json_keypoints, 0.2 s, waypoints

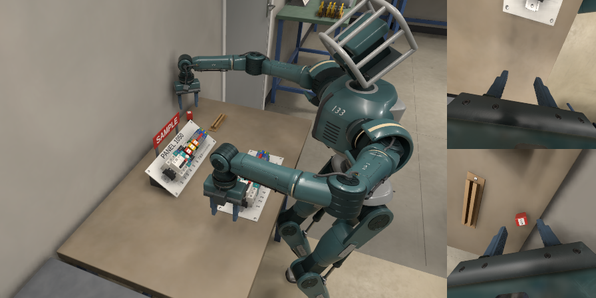R 579 -473 85, -2 -1 -100, 99 15 -2, 62. L 511 262 142, -1 0 -100, -87 49 1, 55. Base. Camera 613 958 915, -11 -79 -61, -99 13 1
{"right": {"points": [580.4, -472.1, 204.6, 538.1, -478.8, 85.3, 619.1, -466.7, 84.0]}, "left": {"points": [511.6, 261.8, 261.8, 478.1, 280.7, 142.1, 543.1, 243.9, 141.4]}, "base": [0.0, 0.0, 0.000]}

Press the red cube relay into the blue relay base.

{"right": {"points": [582.3, -472.2, 199.6, 540.4, -479.9, 80.2, 621.5, -468.4, 79.1]}, "left": {"points": [511.4, 261.8, 261.9, 477.9, 280.7, 142.2, 542.9, 243.9, 141.5]}}
